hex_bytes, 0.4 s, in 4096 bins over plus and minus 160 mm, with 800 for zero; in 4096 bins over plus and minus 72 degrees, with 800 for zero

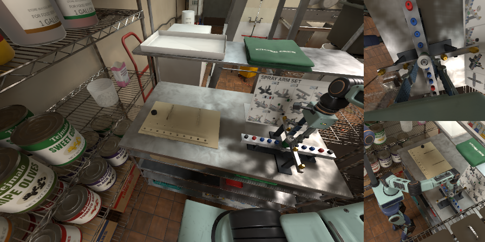R 542 536 373, 0 100 0, 24 0 97, 42. Base. Camera 678, 0 75 66, 100 0 0

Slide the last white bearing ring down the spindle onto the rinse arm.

8008008008008008009E1800800800
